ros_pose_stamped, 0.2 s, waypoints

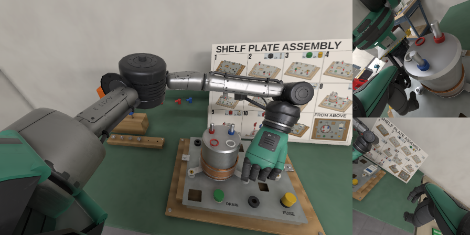R 430 -333 332, 0 0 -100, 94 34 0, 31, tips 15 24 124, 24 70 126, 6 70 125, -10 40 66, -22 39 59. L 412 33 100, 0 0 -100, 100 -6 0, 14, tips 18 -27 106, 17 -67 108, 6 -43 74, -9 -40 65, -22 -40 58. Base. Head 34 33. Camera 136 50 490, 61 47 -64, 56 -83 -8
right_pose: {position: {x: 0.4305, y: -0.3333, z: 0.3322}, orientation: {x: 0.575, y: 0.818, z: -0.001, w: 0.001}}
right_gripper: {position: 0.0311}
right_thumb: {thumb_x: 0.0153, thumb_y: 0.0237, thumb_z: 0.1244}
right_index: {index_x: 0.0240, index_y: 0.0697, index_z: 0.1258}
right_middle: {middle_x: 0.0061, middle_y: 0.0698, middle_z: 0.1250}
right_ring: {ring_x: -0.0100, ring_y: 0.0401, ring_z: 0.0661}
right_little: {little_x: -0.0216, little_y: 0.0394, little_z: 0.0594}
left_pose: {position: {x: 0.4119, y: 0.0332, z: 0.1001}, orientation: {x: 0.727, y: 0.686, z: 0.000, w: 0.001}}
left_gripper: {position: 0.0135}
left_thumb: {thumb_x: 0.0176, thumb_y: -0.0267, thumb_z: 0.1060}
left_index: {index_x: 0.0173, index_y: -0.0671, index_z: 0.1075}
left_middle: {middle_x: 0.0065, middle_y: -0.0432, middle_z: 0.0737}
left_ring: {ring_x: -0.0094, ring_y: -0.0398, ring_z: 0.0652}
left_little: {little_x: -0.0215, little_y: -0.0404, little_z: 0.0585}
base: {forward: 0.0000, left: 0.0000, turn_left: 0.000}
head: {pan: 0.600, tilt: 0.579}

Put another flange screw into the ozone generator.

right_pose: {position: {x: 0.4302, y: -0.3327, z: 0.3324}, orientation: {x: 0.574, y: 0.819, z: -0.003, w: 0.002}}
right_thumb: {thumb_x: 0.0150, thumb_y: 0.0234, thumb_z: 0.1245}
right_index: {index_x: 0.0240, index_y: 0.0703, index_z: 0.1258}
right_middle: {middle_x: 0.0061, middle_y: 0.0699, middle_z: 0.1249}
right_ring: {ring_x: -0.0100, ring_y: 0.0401, ring_z: 0.0660}
right_little: {little_x: -0.0212, little_y: 0.0396, little_z: 0.0584}
left_pose: {position: {x: 0.4326, y: 0.0472, z: 0.1101}, orientation: {x: 0.625, y: 0.781, z: 0.001, w: 0.000}}
left_gripper: {position: 0.0149}
left_thumb: {thumb_x: 0.0176, thumb_y: -0.0263, thumb_z: 0.1058}
left_index: {index_x: 0.0173, index_y: -0.0685, index_z: 0.1074}
left_middle: {middle_x: 0.0065, middle_y: -0.0434, middle_z: 0.0734}
left_ring: {ring_x: -0.0094, ring_y: -0.0398, ring_z: 0.0656}
left_little: {little_x: -0.0215, little_y: -0.0394, little_z: 0.0598}
base: {forward: -0.0001, left: -0.0002, turn_left: 0.000}
